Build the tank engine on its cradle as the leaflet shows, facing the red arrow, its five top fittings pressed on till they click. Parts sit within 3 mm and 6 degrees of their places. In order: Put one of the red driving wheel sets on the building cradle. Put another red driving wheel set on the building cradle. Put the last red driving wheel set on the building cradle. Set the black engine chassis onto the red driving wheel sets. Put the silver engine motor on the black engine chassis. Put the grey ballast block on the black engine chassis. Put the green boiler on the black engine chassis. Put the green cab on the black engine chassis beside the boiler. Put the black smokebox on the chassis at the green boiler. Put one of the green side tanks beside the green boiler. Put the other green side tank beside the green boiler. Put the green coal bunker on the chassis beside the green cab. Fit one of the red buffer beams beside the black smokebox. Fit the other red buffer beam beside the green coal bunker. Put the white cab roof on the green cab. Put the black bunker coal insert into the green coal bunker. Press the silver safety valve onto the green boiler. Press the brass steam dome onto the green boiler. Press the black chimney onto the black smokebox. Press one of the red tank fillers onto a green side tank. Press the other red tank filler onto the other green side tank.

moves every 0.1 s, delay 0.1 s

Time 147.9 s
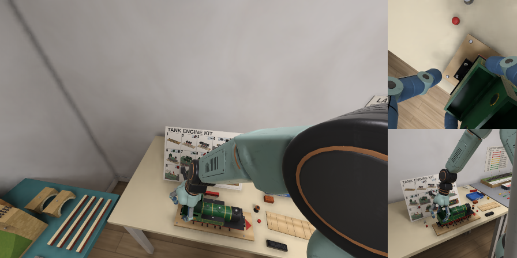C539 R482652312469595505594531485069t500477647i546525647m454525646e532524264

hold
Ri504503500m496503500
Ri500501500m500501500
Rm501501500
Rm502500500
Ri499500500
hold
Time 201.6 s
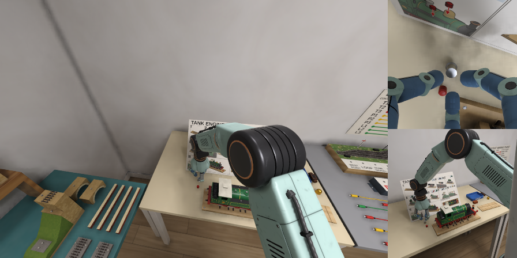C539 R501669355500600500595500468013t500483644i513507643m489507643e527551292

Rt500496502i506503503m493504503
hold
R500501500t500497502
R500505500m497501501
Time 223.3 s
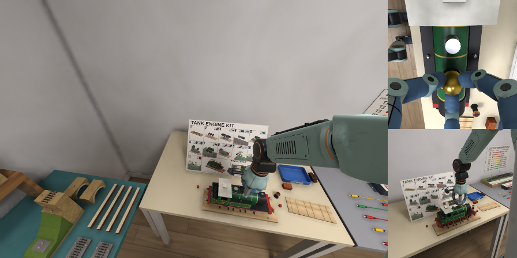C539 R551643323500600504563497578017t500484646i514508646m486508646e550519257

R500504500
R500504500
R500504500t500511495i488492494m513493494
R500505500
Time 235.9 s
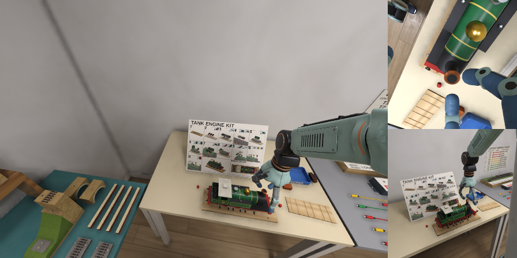C539 R566635321500600500516500599065t500420646i518510647m482510646e554518254

hold
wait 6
R493497503
R484494506
R473494510498499500500
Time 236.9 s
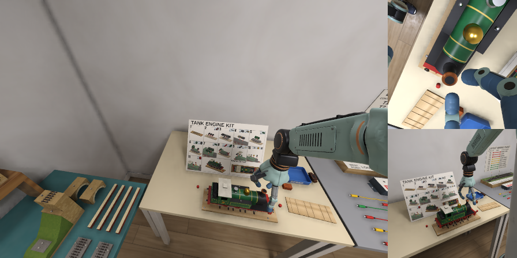C539 R563634322500600500516500599065t500420646i518510647m482510646e553518253

R464495513497499501500
R456496516497500501500
R451498518496500501500
R449499519496500501500
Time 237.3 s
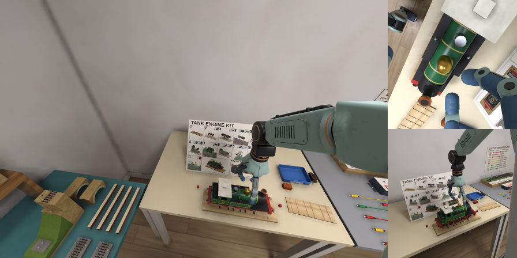C539 R544632328500600494515506599065t500420646i518510647m482510646e548520260

R450501518497500501500
R450505518497500502500
R452509518496500502500
R457516516497500501500
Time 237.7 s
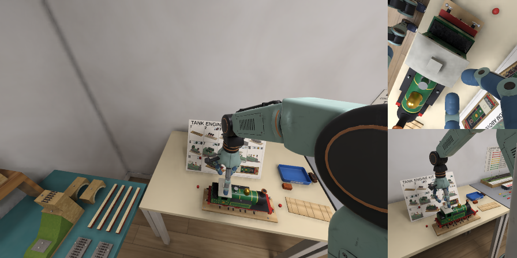C539 R525633335499599489515511598065t500420646i518510647m482510646e543525267

R464525514498500501500
R470535511498500501500
R475543510
R479545509499500501500
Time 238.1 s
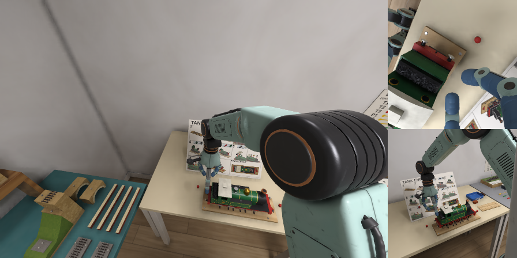C539 R508649341499599485515515598065t500420646i518510647m482510646e533538282

R482542507
R485536506500500501500
R488530505500500501500
R491522503500500501500
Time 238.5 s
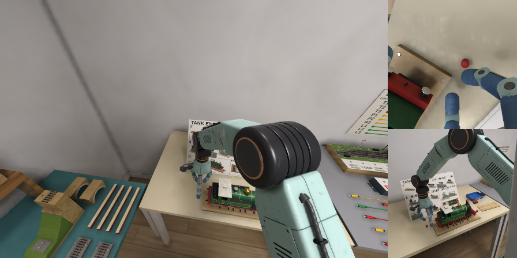C539 R501665343498599483515517597065t500420646i518510647m482510646e528548290

R494515502
R498507501
R500502500
R500500500500500500500
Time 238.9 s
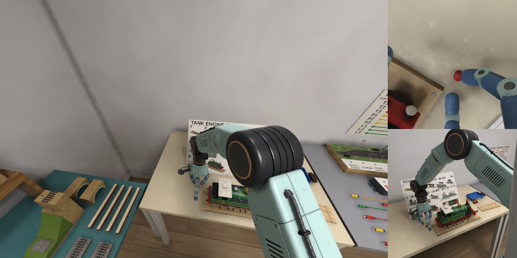C539 R499669344497599483515517597065t500420646i518510647m482510646e527551292

R500500500
R500501500
R500505499
R499509499
R499510499
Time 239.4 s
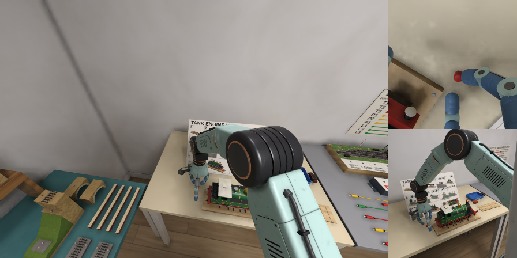C539 R499671343498599483515517597065t500420646i518510647m482510646e526552292

R499510499
R500508499
R500506500
R500503500
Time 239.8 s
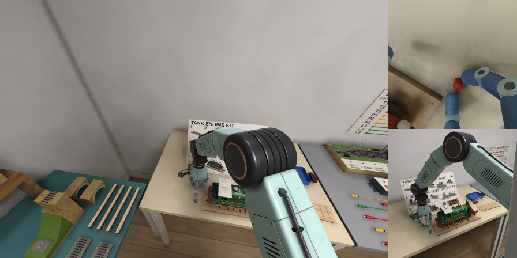C539 R499675343498599483515517597065t500420646i518510647m482510646e526554294

hold
hold
R500500500i496498501m504498501
hold
hold
